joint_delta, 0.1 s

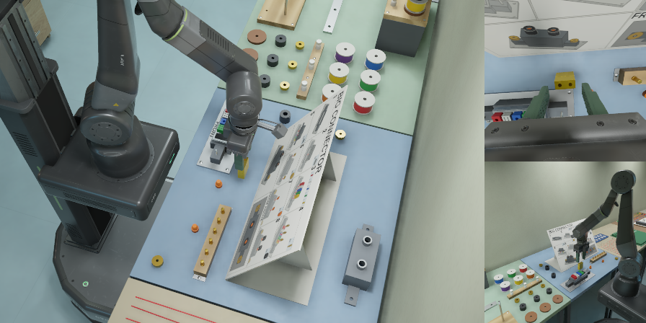R joints -19 21 116 0 44 18, 379 42 79, -1 0 -100, 1 -100 0, 52. Torso joints 378. Base. Camera 604 -683 1188, -17 53 -83, 95 30 0

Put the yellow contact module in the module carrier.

R499500501498499503500 B500500500
